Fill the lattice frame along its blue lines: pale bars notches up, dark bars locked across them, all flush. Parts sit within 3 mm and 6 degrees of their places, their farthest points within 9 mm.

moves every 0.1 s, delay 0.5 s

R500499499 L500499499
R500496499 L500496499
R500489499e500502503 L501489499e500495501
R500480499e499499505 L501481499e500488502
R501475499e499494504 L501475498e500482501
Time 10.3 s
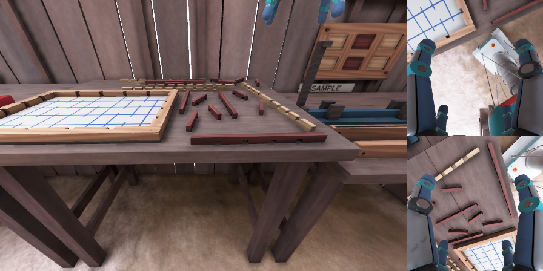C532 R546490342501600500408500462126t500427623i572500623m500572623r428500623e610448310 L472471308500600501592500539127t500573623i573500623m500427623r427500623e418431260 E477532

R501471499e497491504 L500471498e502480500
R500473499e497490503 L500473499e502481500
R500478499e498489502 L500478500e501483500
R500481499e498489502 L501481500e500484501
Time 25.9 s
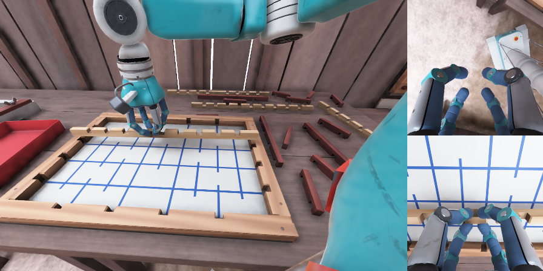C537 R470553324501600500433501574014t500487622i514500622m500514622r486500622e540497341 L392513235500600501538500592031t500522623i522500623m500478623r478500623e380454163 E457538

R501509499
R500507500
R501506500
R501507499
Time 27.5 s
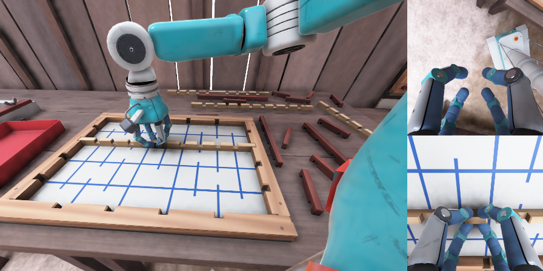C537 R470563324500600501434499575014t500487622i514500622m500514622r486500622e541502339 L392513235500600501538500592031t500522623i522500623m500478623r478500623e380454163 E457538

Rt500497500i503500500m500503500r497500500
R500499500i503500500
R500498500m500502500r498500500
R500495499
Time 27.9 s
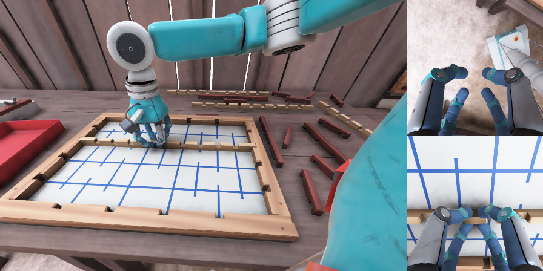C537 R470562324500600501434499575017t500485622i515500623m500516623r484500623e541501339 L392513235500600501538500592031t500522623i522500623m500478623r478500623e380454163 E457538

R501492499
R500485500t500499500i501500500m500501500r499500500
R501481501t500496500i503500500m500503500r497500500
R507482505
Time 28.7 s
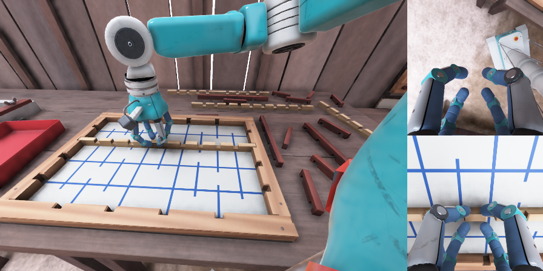C537 R470559324500600501434499575025t500481622i519500623m500520623r480500623e541499340 L392513235500600501538500592031t500522623i522500623m500478623r478500623e380454163 E457538

R546498537
R547498538
R547498538
R547499538
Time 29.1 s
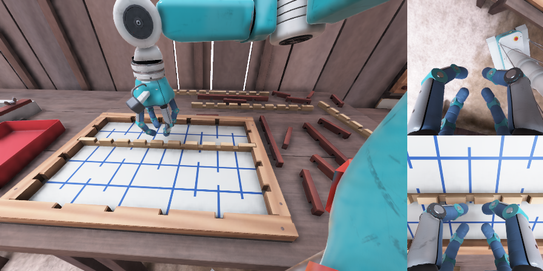C537 R476554328500600501434499575031t500478623i522500623m500522623r478500623e548497342 L392513235500600501538500592031t500522623i522500623m500478623r478500623e380454163 E457538

R547499538
R547499538
R547499538
R547500538500499500500
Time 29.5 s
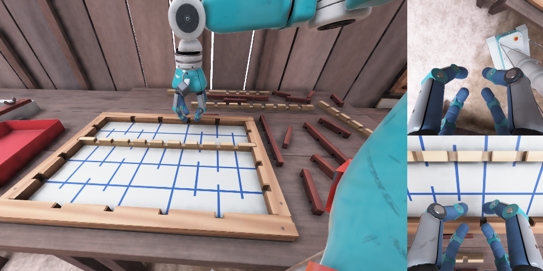C537 R495553344500600500434500575031t500478623i523500623m500522623r478500623e567490344 L392512235500600501538500592031t500522623i522500623m500478623r478500623e380454163 E457538

R547502537
R542504533
R534504527e508494497
R523503518
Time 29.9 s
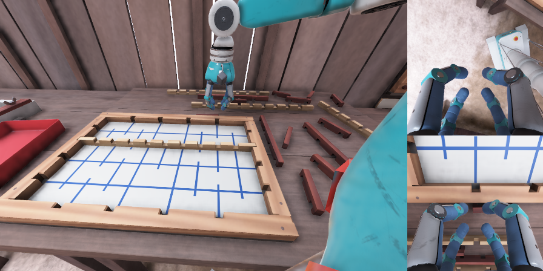C537 R515554361500600500434500575031t500478623i523500623m500522623r478500623e584484342 L392512235500600501538500592031t500522623i522500623m500478623r478500623e380454163 E457538

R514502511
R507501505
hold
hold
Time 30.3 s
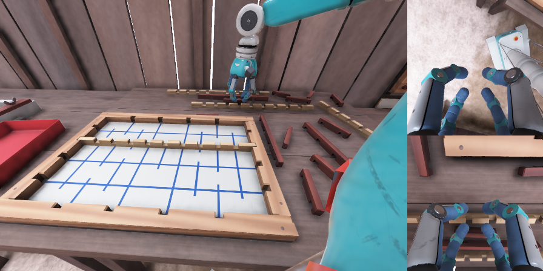C537 R536555378500600500433500575031t500478623i523500623m500522623r478500623e594478339 L392512235500600501538500592031t500522623i522500623m500478623r478500623e380454163 E457538

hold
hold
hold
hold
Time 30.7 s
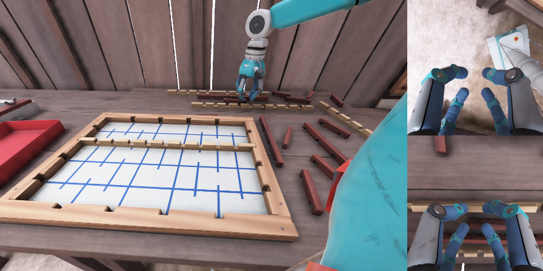C537 R541557382500600500433500574031t500478623i523500623m500522623r478500623e594478338 L392513235500600501538500592031t500522623i522500623m500478623r478500623e380454163 E457538

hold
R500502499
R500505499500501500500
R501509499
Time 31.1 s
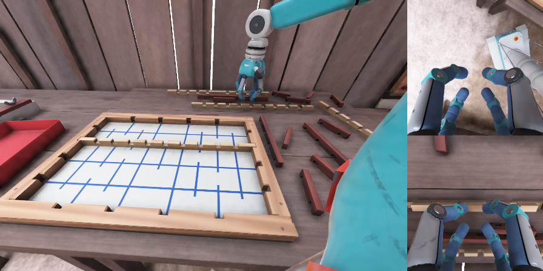C537 R541557382500600500433500574031t500478623i523500623m500522623r478500623e594478339 L392513235500600501538500592031t500522623i522500623m500478623r478500623e380454163 E457538

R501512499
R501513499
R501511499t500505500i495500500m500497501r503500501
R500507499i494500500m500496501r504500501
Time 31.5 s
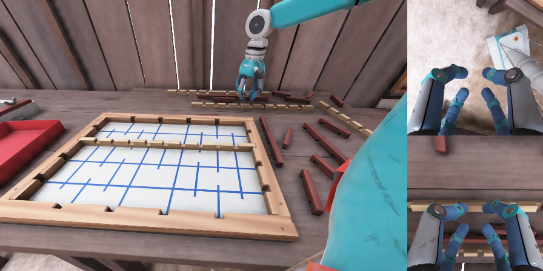C537 R541558382500600500433500575031t500478623i523500623m500522623r478500623e594479339 L392513235500600501538500592031t500522623i522500623m500478623r478500623e380454163 E457538

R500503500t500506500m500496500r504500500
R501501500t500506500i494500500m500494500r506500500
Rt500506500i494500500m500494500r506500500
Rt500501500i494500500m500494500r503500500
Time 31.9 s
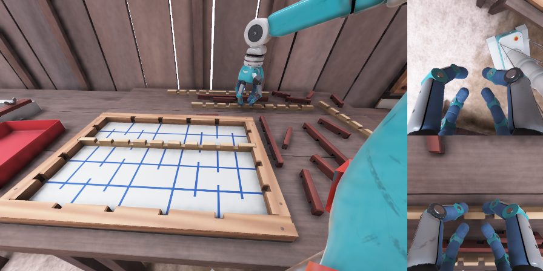C537 R541562382500600500434500575031t500478623i523500623m500522623r478500623e593482339 L392513235500600501538500592031t500522623i522500623m500478623r478500623e380454163 E457538

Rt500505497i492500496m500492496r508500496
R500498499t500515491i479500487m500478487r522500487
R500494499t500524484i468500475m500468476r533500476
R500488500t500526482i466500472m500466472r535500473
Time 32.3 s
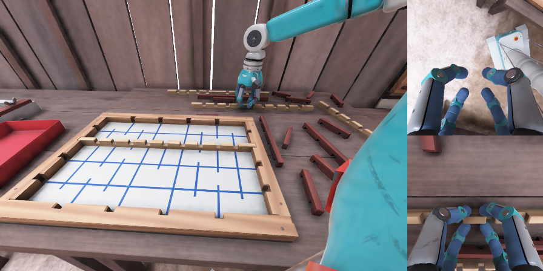C537 R541565382500600500434500575021t500484624i517500624m500518623r482500623e593483339 L392513235500600501538500592031t500522623i522500623m500478623r478500623e380454163 E457538

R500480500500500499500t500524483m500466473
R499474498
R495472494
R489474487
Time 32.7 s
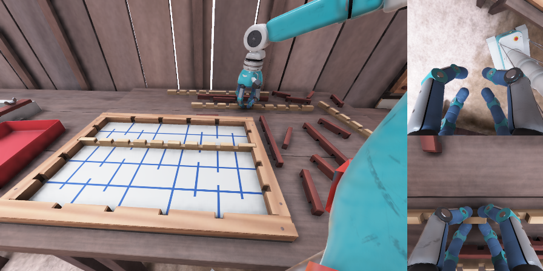C537 R541565382500600500434500575016t500486623i514500623m500515623r484500623e593483339 L392513235500600501538500592031t500522623i522500623m500478623r478500623e380454163 E457538

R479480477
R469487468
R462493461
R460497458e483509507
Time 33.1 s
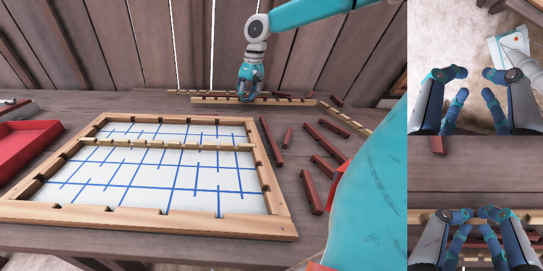C537 R541558381501600500434501575014t500488622i513500623m500515623r485500623e594479339 L392513235500600501538500592031t500522623i522500623m500478623r478500623e380454163 E457538

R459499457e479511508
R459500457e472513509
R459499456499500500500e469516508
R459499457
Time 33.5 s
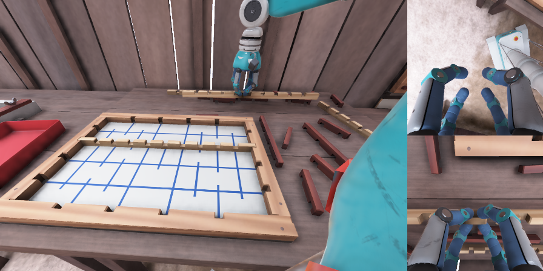C537 R532549373501600500434501575014t500488622i513500623m500515623r485500623e593476339 L392513235500600501538500592031t500522623i522500623m500478623r478500623e380454163 E457538

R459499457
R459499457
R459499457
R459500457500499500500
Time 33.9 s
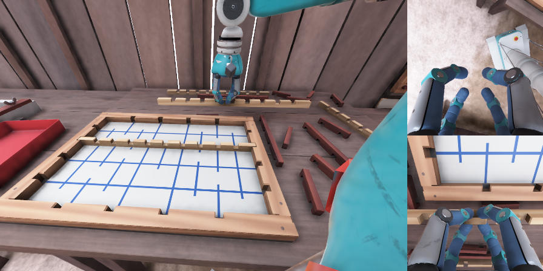C537 R514549355501600500434501575014t500488622i513500623m500515623r485500623e584480342 L392513235500600501538500592031t500522623i522500623m500478623r478500623e380454163 E457538

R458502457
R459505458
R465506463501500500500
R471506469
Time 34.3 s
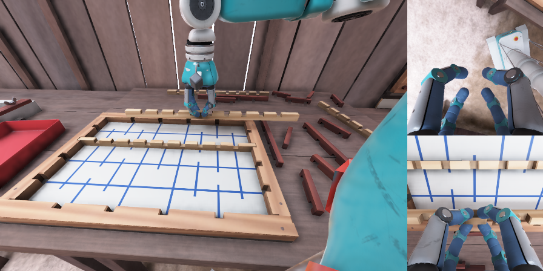C537 R497549336501600500434501575014t500488622i513500623m500515623r485500623e568489345 L392513235500600501538500592031t500522623i522500623m500478623r478500623e380454163 E457538

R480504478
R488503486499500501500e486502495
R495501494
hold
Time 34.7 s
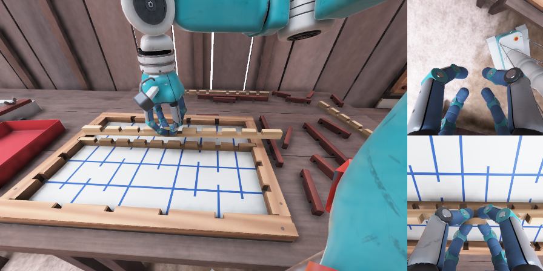C537 R479550318501600500433501574014t500488622i513500623m500515623r485500623e547496342 L392513235500600501538500592031t500522623i522500623m500478623r478500623e380454163 E457538

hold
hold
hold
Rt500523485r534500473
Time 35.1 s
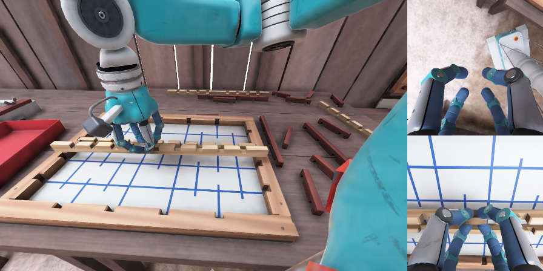C537 R469553308501600500433501575014t500488622i513500623m500515623r485500623e535499338 L392513235500600501538500592031t500522623i522500623m500478623r478500623e380454163 E457538

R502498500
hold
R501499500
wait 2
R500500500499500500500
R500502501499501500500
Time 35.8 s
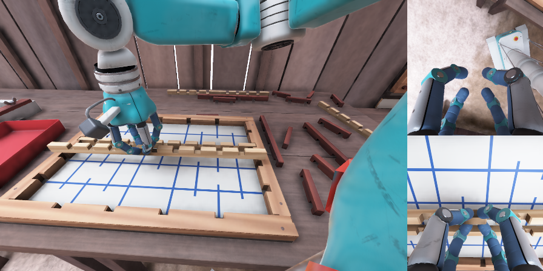C537 R469553308501600500433500574014t500488622i513500623m500515623r485500623e535499338 L392513235500600501538500592031t500522623i522500623m500478623r478500623e380454163 E457538

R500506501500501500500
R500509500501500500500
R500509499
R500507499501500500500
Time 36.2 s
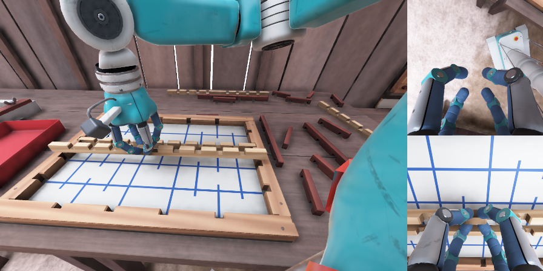C537 R469553308501600500433501574014t500488622i513500623m500515623r485500623e535499338 L392513235500600501538500592031t500522623i522500623m500478623r478500623e380454163 E457538

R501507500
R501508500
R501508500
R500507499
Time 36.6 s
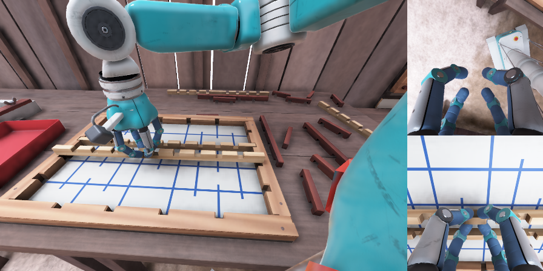C537 R469556308501600500434501575014t500488622i513500623m500515623r485500623e536501338 L392513235500600501538500592031t500522623i522500623m500478623r478500623e380454163 E457538

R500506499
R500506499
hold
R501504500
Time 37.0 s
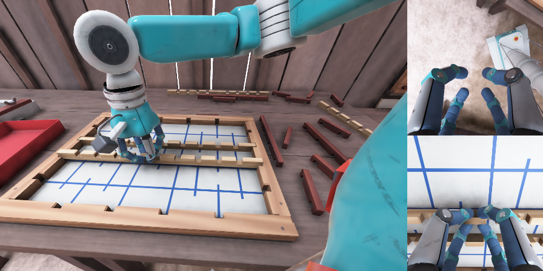C537 R469560308501600500434500575014t500488622i513500623m500515623r485500623e536502337 L392513235500600501538500592031t500522623i522500623m500478623r478500623e380454163 E457538

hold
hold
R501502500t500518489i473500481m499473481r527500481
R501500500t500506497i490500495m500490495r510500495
